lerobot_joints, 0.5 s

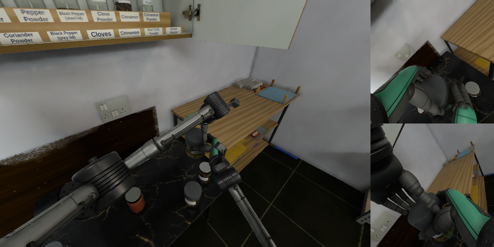R joints 1 10 -22 107 -17 -28 107, 544 -50 1044, 62 74 -26, 77 -64 1, 85, tips 16 -7 124, 21 92 126, 4 94 126, -13 94 122, -28 89 109. L joints 60 -5 -57 71 9 -105 79, 547 -50 1076, -1 0 -100, -86 -51 0, 85, tips 14 5 125, 21 -94 125, 4 -95 125, -12 -91 122, -28 -89 109. Torso joints 395. Base. Head 0 36. Camera 94 0 1469, 81 0 -59, 0 -100 0
{"right_j1.pos": 0.8, "right_j2.pos": 9.9, "right_j3.pos": -21.9, "right_j4.pos": 107.5, "right_j5.pos": -17.4, "right_j6.pos": -28.0, "right_j7.pos": 106.8, "right_grip.pos": 88, "right_thumb_x.pos": 16.3, "right_thumb_y.pos": -6.8, "right_thumb_z.pos": 124.5, "right_index_x.pos": 20.9, "right_index_y.pos": 92.1, "right_index_z.pos": 125.6, "right_middle_x.pos": 3.8, "right_middle_y.pos": 93.8, "right_middle_z.pos": 125.5, "right_ring_x.pos": -12.9, "right_ring_y.pos": 93.7, "right_ring_z.pos": 121.7, "right_little_x.pos": -27.5, "right_little_y.pos": 88.6, "right_little_z.pos": 109.3, "left_j1.pos": 60.4, "left_j2.pos": -4.7, "left_j3.pos": -57.3, "left_j4.pos": 71.4, "left_j5.pos": 9.5, "left_j6.pos": -105.0, "left_j7.pos": 78.8, "left_grip.pos": 88, "left_thumb_x.pos": 14.1, "left_thumb_y.pos": 5.1, "left_thumb_z.pos": 124.7, "left_index_x.pos": 21.3, "left_index_y.pos": -93.7, "left_index_z.pos": 125.1, "left_middle_x.pos": 3.7, "left_middle_y.pos": -95.3, "left_middle_z.pos": 125.4, "left_ring_x.pos": -12.3, "left_ring_y.pos": -90.9, "left_ring_z.pos": 121.6, "left_little_x.pos": -27.5, "left_little_y.pos": -89.3, "left_little_z.pos": 109.0, "t1.pos": 394.8, "forward.pos": 0.0, "left.pos": 0.0, "turn_left.pos": 0.0, "pan.pos": -0.1, "tilt.pos": 35.5}

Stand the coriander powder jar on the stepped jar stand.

{"right_j1.pos": 0.7, "right_j2.pos": 9.4, "right_j3.pos": -21.9, "right_j4.pos": 107.4, "right_j5.pos": -18.0, "right_j6.pos": -28.1, "right_j7.pos": 106.8, "right_grip.pos": 73, "right_thumb_x.pos": 15.3, "right_thumb_y.pos": 42.2, "right_thumb_z.pos": 123.5, "right_index_x.pos": 20.0, "right_index_y.pos": 65.7, "right_index_z.pos": 123.9, "right_middle_x.pos": 4.7, "right_middle_y.pos": 75.0, "right_middle_z.pos": 123.4, "right_ring_x.pos": -11.9, "right_ring_y.pos": 85.7, "right_ring_z.pos": 121.7, "right_little_x.pos": -26.7, "right_little_y.pos": 88.4, "right_little_z.pos": 109.5, "left_j1.pos": 60.5, "left_j2.pos": -4.6, "left_j3.pos": -57.1, "left_j4.pos": 71.5, "left_j5.pos": 9.5, "left_j6.pos": -105.2, "left_j7.pos": 78.8, "left_grip.pos": 73, "left_thumb_x.pos": 17.1, "left_thumb_y.pos": -37.8, "left_thumb_z.pos": 124.7, "left_index_x.pos": 19.7, "left_index_y.pos": -62.5, "left_index_z.pos": 122.2, "left_middle_x.pos": 4.6, "left_middle_y.pos": -80.8, "left_middle_z.pos": 124.3, "left_ring_x.pos": -10.8, "left_ring_y.pos": -83.0, "left_ring_z.pos": 121.6, "left_little_x.pos": -27.5, "left_little_y.pos": -89.2, "left_little_z.pos": 109.0, "t1.pos": 394.9, "forward.pos": -2.7, "left.pos": 9.7, "turn_left.pos": 5.8, "pan.pos": 0.0, "tilt.pos": 35.5}
